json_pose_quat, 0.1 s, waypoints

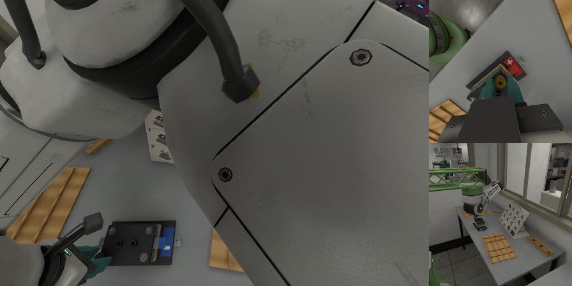R 451 465 105, 0 0 -100, 46 89 0, 31. Base. Camera 511 197 529, 52 2 -85, 3 -100 0
{"arm": {"position": [0.451, 0.465, 0.105], "rotation": [0.000, 0.239, 0.971, 0.000], "gripper": 0.031}, "base": [0.000, 0.000, 0.000]}

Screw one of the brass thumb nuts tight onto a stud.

{"arm": {"position": [0.450, 0.465, 0.104], "rotation": [0.000, 0.009, 1.000, 0.000]}, "base": [0.000, -0.001, 0.000]}
